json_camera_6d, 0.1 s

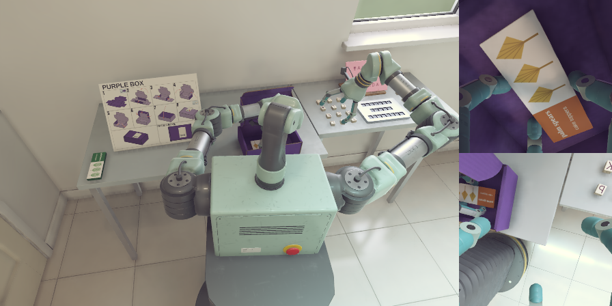R 432 -182 1149, -28 48 83, 94 29 15, 110, tips 0 -63 146, 55 32 147, -55 32 147. L 180 -36 1291, 0 63 77, -20 -76 62, 66, tips 0 48 146, 32 -20 146, -31 -20 146. Base. Camera 1724, -2 -70 -72
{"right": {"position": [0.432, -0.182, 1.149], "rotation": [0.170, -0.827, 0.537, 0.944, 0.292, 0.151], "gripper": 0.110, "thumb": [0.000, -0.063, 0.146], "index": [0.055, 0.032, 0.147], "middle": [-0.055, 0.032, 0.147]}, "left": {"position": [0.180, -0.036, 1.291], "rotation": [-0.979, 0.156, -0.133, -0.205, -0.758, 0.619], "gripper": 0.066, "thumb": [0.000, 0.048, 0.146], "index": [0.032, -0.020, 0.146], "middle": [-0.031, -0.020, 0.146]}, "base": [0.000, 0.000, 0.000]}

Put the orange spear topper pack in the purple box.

{"right": {"position": [0.431, -0.182, 1.149], "rotation": [0.170, -0.827, 0.537, 0.944, 0.292, 0.152], "gripper": 0.110, "thumb": [0.000, -0.063, 0.146], "index": [0.055, 0.032, 0.146], "middle": [-0.054, 0.032, 0.147]}, "left": {"position": [0.179, -0.036, 1.291], "rotation": [-0.979, 0.156, -0.133, -0.205, -0.758, 0.619], "gripper": 0.069, "thumb": [0.000, 0.051, 0.146], "index": [0.034, -0.021, 0.146], "middle": [-0.034, -0.021, 0.146]}, "base": [0.000, 0.000, 0.000]}
